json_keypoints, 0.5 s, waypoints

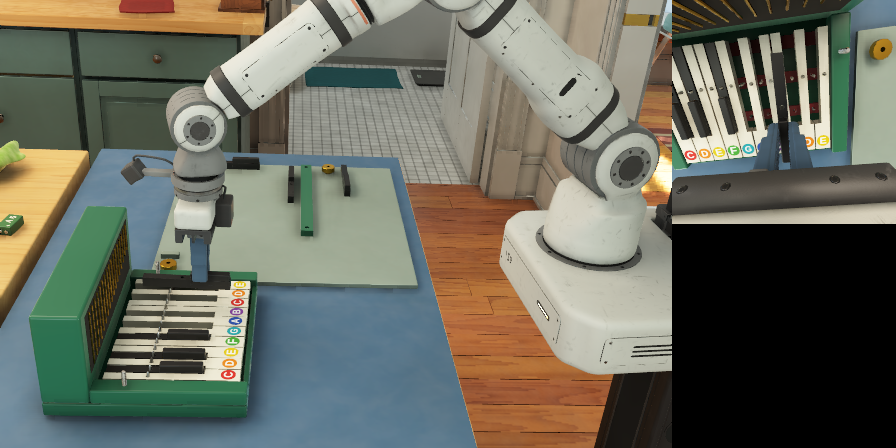R 673 75 980, 0 -1 -100, -14 -99 1, 10. Camera 647 1046 1571, -15 -87 -47, -99 14 5
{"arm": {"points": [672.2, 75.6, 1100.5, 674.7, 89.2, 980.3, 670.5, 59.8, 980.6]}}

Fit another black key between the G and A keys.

{"arm": {"points": [698.1, 123.5, 1083.9, 699.7, 133.4, 963.9, 697.6, 113.5, 963.9]}}
